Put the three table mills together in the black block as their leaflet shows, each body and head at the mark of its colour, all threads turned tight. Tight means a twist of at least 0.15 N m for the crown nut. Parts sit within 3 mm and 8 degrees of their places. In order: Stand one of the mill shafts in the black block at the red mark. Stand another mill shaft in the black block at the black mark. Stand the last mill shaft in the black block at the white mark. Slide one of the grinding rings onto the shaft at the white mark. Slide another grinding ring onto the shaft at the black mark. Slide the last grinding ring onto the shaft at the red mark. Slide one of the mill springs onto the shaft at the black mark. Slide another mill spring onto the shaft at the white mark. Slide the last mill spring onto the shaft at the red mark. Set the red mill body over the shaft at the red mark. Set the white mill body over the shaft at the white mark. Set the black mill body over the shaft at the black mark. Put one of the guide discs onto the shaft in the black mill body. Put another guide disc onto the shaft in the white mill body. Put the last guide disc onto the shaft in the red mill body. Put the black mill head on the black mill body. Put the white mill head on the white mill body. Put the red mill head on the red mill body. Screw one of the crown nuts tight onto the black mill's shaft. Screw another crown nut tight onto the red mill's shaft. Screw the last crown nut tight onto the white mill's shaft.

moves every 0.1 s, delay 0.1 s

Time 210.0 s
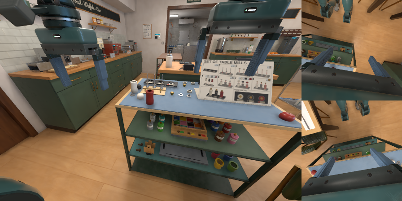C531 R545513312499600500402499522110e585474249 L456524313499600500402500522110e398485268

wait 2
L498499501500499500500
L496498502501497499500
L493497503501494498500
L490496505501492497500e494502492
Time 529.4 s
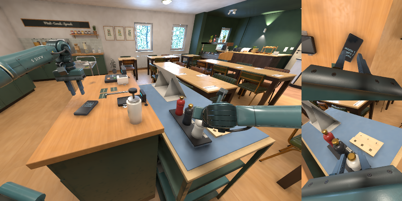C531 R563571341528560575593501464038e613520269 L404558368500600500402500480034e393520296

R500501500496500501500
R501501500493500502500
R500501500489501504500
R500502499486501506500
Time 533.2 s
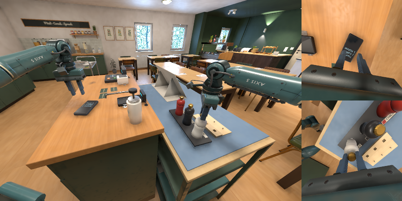C531 R562573340500600500535500594024e605525278 L404558368500600500402500480034e393520296

R500500500500539500500
R500500500500548500500
R500500500500550500500
R500500500501551500500
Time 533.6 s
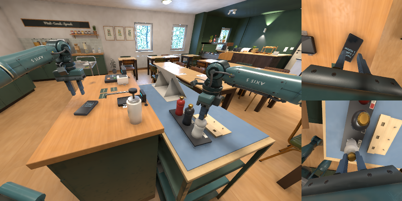C531 R562573340500600500580500560024e604524278 L404558368500600500402500480034e393520296

R500500500501551500500e500494498
R500500500501551500500
R500500500501551500500
R500500500501550500500
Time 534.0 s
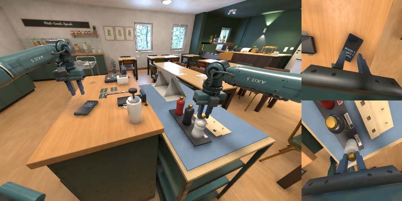C531 R562573340500600500599500490024e604522278 L404558368500600500402500480034e393520296

R500500500501550500500
R500500500501551500500
R500500500501551500500e499493499
R500500500501551500500
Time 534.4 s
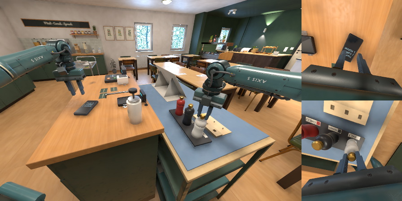C531 R561573340500600500566500425024e604521277 L404558368500600500402500480034e393520296

R500500501500550500500
R501500501500550500500
R501500500501551500500
R501500500501551499500
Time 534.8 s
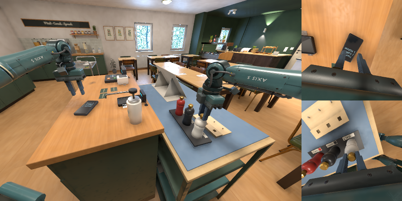C531 R562573340499600499499499400024e603519277 L404558368500600500402500480034e393520296

R500500500501547499500
R500500501500530500500
hold
hold
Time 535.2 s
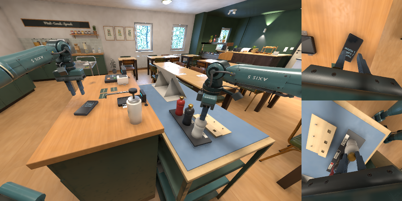C531 R562573340499600499447499415024e603517277 L404558368500600500402500480034e393520296

R500500500501500499500
hold
hold
R500500500500500500511
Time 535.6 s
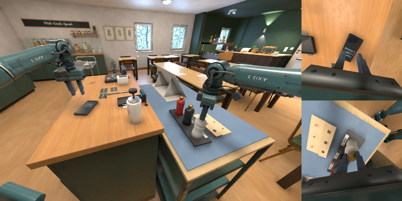C531 R562573340500600500447500415024e603517277 L404558368500600500402500480034e393520296

hold
R500500500
hold
R500500500501496500500
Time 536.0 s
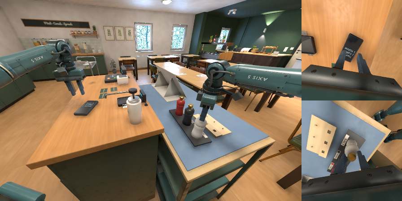C531 R562573340500600500447499415035e603517277 L404558368500600500402500480034e393520296

R500500500500477500500e500499499
R500500500500457500500
R500500500500447500500
R500500500499444500500
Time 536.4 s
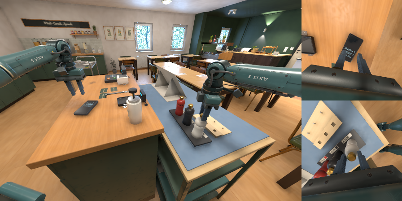C531 R562573340500600500486500401035e603517277 L404558368500600500402500480034e393520296

R500500500499444500500
R500500500500444500500
R500500500500444500500
R500500500500444500500
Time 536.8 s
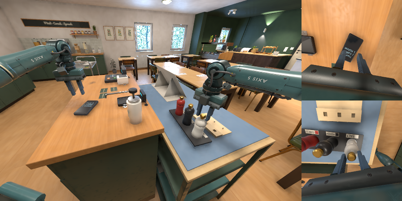C531 R562573340500600500563500423035e604520277 L404558368500600500402500480034e393520296

R500501500499444500500
R500501500499444500500e500503501
R500500501500444500500
R500500500500444500500
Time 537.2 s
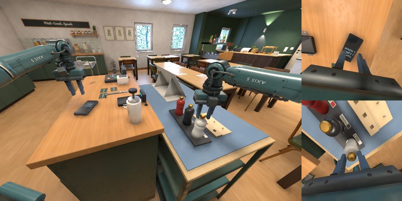C531 R562573340500600500600500494035e604522278 L404558368500600500402500480034e393520296

R500500500500444500500
R500500500499444500500
R500500500499444500500
R499500500500444500500
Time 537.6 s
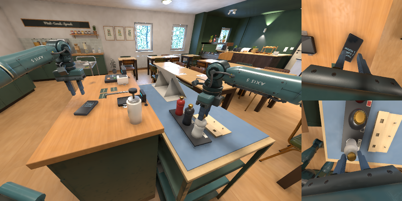C531 R562573340500600500573500569035e604524278 L404558368500600500402500480034e393520296

R500500500500444500500e500500500
R500500500499444500500
R500499500499444500500
R500500500499444500500
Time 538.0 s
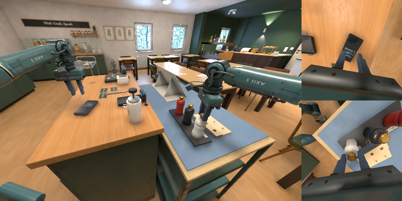C531 R562573340500600500499500600035e605525278 L404558368500600500402500480034e393520296

R500500500500444500500
R500500500500448500500
R500500500500466500500
hold
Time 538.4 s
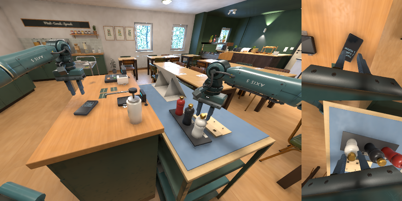C531 R562573340500600500430500571035e605527278 L404558368500600500402500480034e393520296

hold
R500500500499500500465
hold
hold
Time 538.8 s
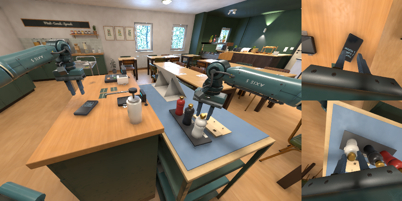C531 R562573340500600500426500568028e605527279 L404558368500600500402500480034e393520296

hold
R500500500500504500500
R500500500501523500500
R500500500501544500500
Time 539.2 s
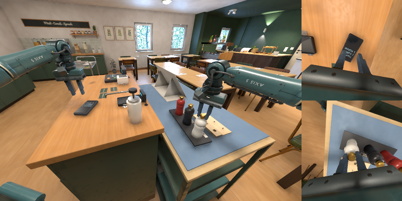C531 R562573340500600500430500572024e605527279 L404558368500600500402500480034e393520296

R500500500501554500500e500494499
R500500500501556500500
R500500500501557500500
R500500501501557500500
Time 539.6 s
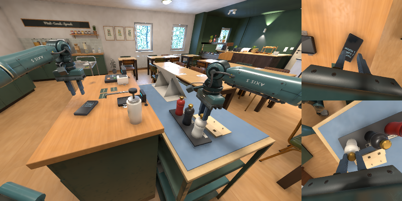C531 R561573340500600500501500600024e605525278 L404558368500600500402500480034e393520296

R500501501500557500500
R500501500501556500500
R501501500501556499500e500494498
R501501500501556499500
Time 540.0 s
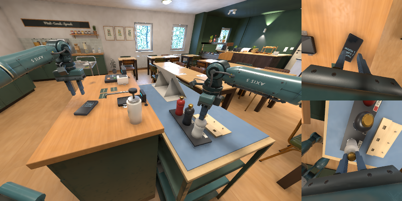C531 R561573340500600500574500567024e604525278 L404558368500600500402500480034e393520296

R501501501500557499500
R501501500501557499500
R501501500501556499500
R501501500501556499500
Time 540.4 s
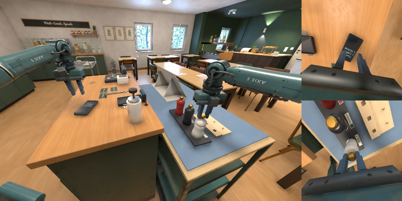C531 R561573340500600500599500490024e604522278 L404558368500600500402500480034e393520296

R501501500500557499500e498492499
R500501500500557499500
R500501500500556499500
R500501500500556500500
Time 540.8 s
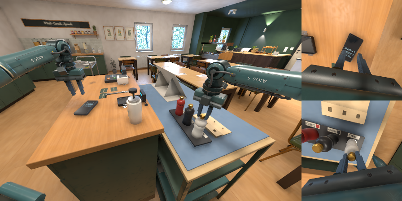C531 R561573340500600500560500420024e604520277 L404558368500600500402500480034e393520296

R501501500500556500500
R501501500500557500500
R500501500500556499500
R500501500500552499500
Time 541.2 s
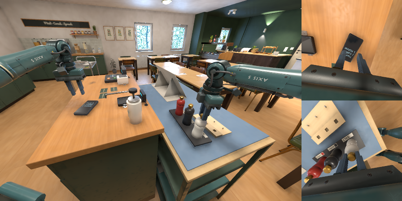C531 R562573340499600500482500402024e604518277 L404558368500600500402500480034e393520296

R500501500500534500500
hold
hold
hold
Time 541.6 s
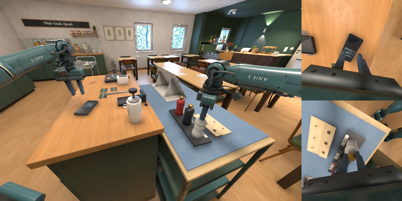C531 R562573340499600500445499417024e603517277 L404558368500600500402500480034e393520296

R500500500500500499511
hold
hold
R500500500
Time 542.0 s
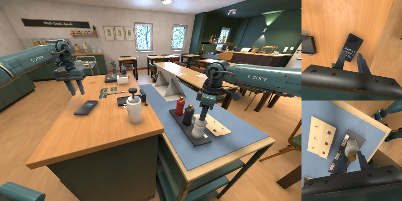C531 R562573340500600500444500417035e603517277 L404558368500600500402500480034e393520296

R500500500500487500500
R500500500500465501500e501501500
R500500500500450501500
R500500500500445500500
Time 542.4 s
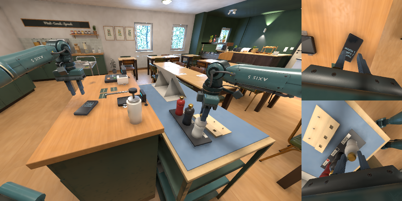C531 R562573340500600500474500403035e603517277 L404558368500600500402500480034e393520296

R500500500499444499500
R500500500499443500500
R500500500499443500500
R500500500500444500500
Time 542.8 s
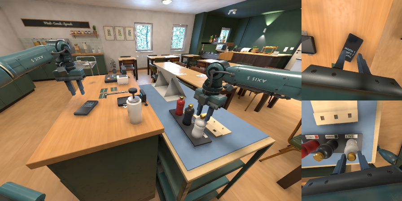C531 R562573340500600499554500416035e604520277 L404558368500600500402500480034e393520296

R500500500500444500500
R500501500500444500500
R500500501499444500500e500502500
R500500500499443500500
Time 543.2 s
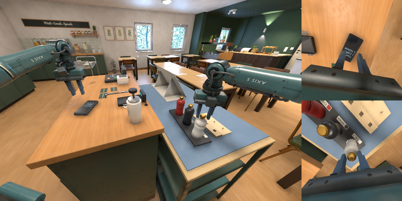C531 R562573340500600500598500482035e604522278 L404558368500600500402500480034e393520296

R499500500499443500500
R500500500499444500500
R500500500500444500500
R500500500500444501500
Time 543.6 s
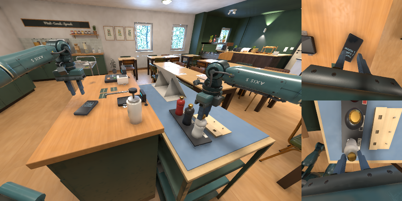C531 R562573340500600500580500560035e604524278 L404558368500600500402500480034e393520296

R500500500499444500500
R500500500499444500500
R499500500499443500500e500500500
R500500500500443500500
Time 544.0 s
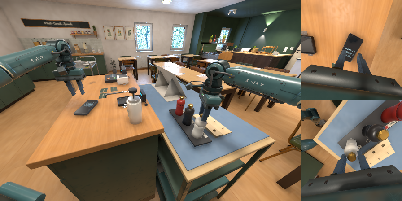C531 R562573340500600500510500600035e605526278 L404558368500600500402500480034e393520296

R500500500500444500500
R500500500499444500500
R500500500499456500500
R500500500500478500500
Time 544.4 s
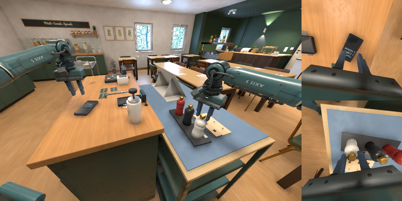C531 R562573340500600500434500575035e605527278 L404558368500600500402500480034e393520296

hold
hold
R500500500500500500465
hold
hold
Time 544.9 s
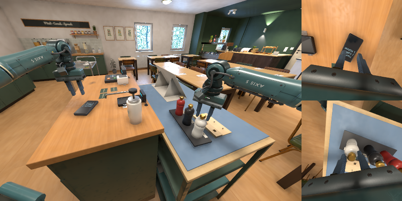C531 R562573340500600500427500568033e605527278 L404558368500600500402500480034e393520296

hold
hold
hold
R500500501500513500500
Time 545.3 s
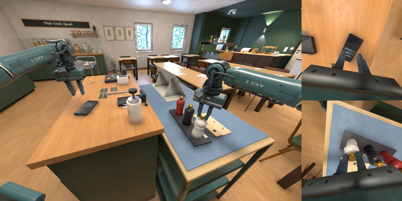C531 R562573340500600500426500568024e605527278 L404558368500600500402500480034e393520296

R500500500500535500500
R500500500500550500500
R500500500501555500500
R500500500501556500500e499495500
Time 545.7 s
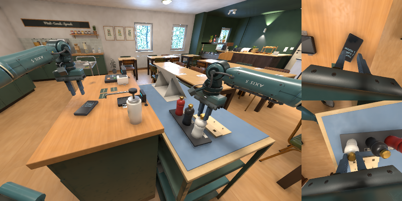C531 R562573340500600500471500596024e605527279 L404558368500600500402500480034e393520296

R500500500501556500500
R500500500501557500500
R500500500501557500500
R500500501501556500500e499493499
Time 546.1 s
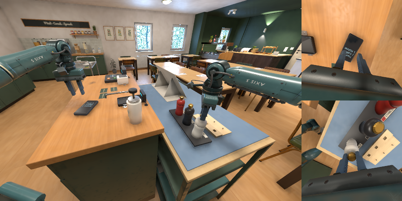C531 R561573340500600500551500586024e605525278 L404558368500600500402500480034e393520296

R500500501501556499500
R500500500501557499500
R501500500501557499500
R501500500501556500500
